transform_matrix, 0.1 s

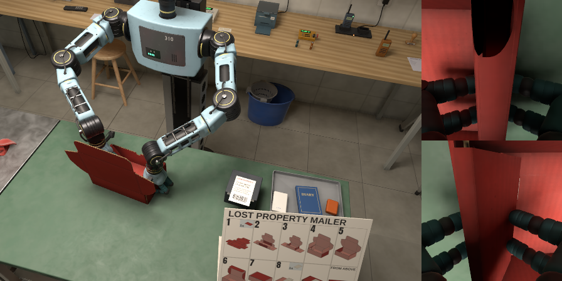R 530 -76 842, 1 6 -100, 4 100 6, 33, tips 19 -25 111, 19 24 112, -19 24 112, -19 -24 112. L 540 143 816, 0 -4 -100, 3 100 -4, 4, tips 19 12 106, 19 -8 103, -19 -8 104, -19 12 107. Base. Camera 1155 529 1882, -65 -19 -74, -33 94 5
right matrix: -0.999 0.043 0.010 0.530 0.043 0.997 0.062 -0.076 -0.008 0.062 -0.998 0.842; gripper: 0.033; thumb: 0.019 -0.025 0.111; index: 0.019 0.024 0.112; middle: -0.019 0.024 0.112; ring: -0.019 -0.024 0.112
left matrix: -1.000 0.030 -0.002 0.540 0.031 0.999 -0.039 0.143 0.001 -0.039 -0.999 0.816; gripper: 0.004; thumb: 0.019 0.012 0.106; index: 0.019 -0.008 0.103; middle: -0.019 -0.008 0.104; ring: -0.019 0.012 0.107
base: 0.000 0.000 0.000

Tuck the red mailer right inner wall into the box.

right matrix: -0.999 0.042 0.011 0.530 0.043 0.997 0.066 -0.076 -0.008 0.066 -0.998 0.844; gripper: 0.028; thumb: 0.019 -0.023 0.110; index: 0.019 0.021 0.110; middle: -0.019 0.021 0.110; ring: -0.019 -0.021 0.110
left matrix: -1.000 0.031 -0.001 0.540 0.031 0.999 -0.038 0.144 0.000 -0.038 -0.999 0.816; gripper: 0.000; thumb: 0.019 0.008 0.103; index: 0.019 0.000 0.096; middle: -0.019 0.000 0.094; ring: -0.019 0.002 0.100
